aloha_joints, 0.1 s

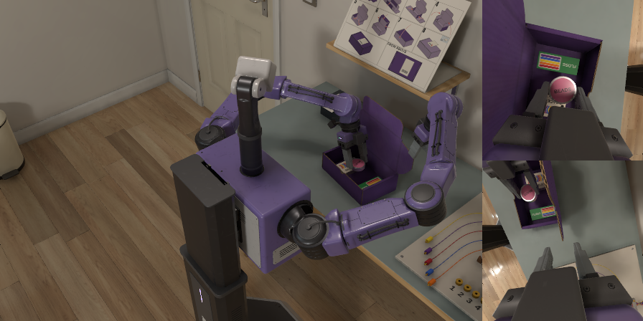R joints 113 36 82 74 -28 -109 -9, 583 -158 1012, 3 27 -96, 99 -12 0, 44. L joints 102 33 78 93 -43 -79 -19, 516 35 871, -4 -37 -93, -99 11 0, 52. Torso joints 631. Base. Camera -569 -929 2125, 40 64 -65, 82 -57 -6
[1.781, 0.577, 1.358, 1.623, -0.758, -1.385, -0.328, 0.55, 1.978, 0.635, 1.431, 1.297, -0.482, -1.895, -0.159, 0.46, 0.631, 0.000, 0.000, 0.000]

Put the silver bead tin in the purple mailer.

[1.713, 0.571, 1.321, 1.623, -0.844, -1.292, -0.371, 0.45, 1.979, 0.635, 1.431, 1.297, -0.481, -1.896, -0.159, 0.46, 0.631, 0.000, 0.000, 0.000]
